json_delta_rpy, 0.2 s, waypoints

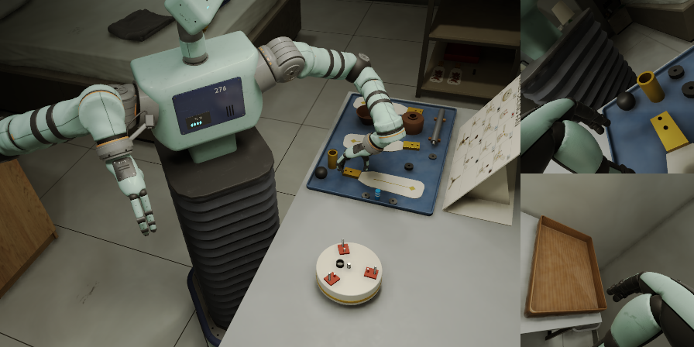R 470 -239 1282, 0 0 -100, 100 0 0, 81, tips 13 -10 103, 18 89 104, 3 90 105. L 182 391 892, -6 7 -100, 53 85 3, 59, tips 13 -7 106, 17 -80 107, 3 -77 105. Base. Camera 1167 -215 1938, -71 21 -67, 37 92 -10

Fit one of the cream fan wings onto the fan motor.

{"right": {"position": {"x": 0.0, "y": -0.1, "z": 0.0}, "rotation": {"roll": 0.0, "pitch": -0.1, "yaw": 0.0}}, "left": {"position": {"x": -37.9, "y": 17.3, "z": -17.2}, "rotation": {"roll": -0.2, "pitch": 1.3, "yaw": -9.8}, "grip": 0.71, "thumb": {"thumb_x": 0.0, "thumb_y": 2.7, "thumb_z": -0.5}, "index": {"index_x": 0.0, "index_y": -0.5, "index_z": -0.5}, "middle": {"middle_x": 0.0, "middle_y": -0.6, "middle_z": 0.0}}}
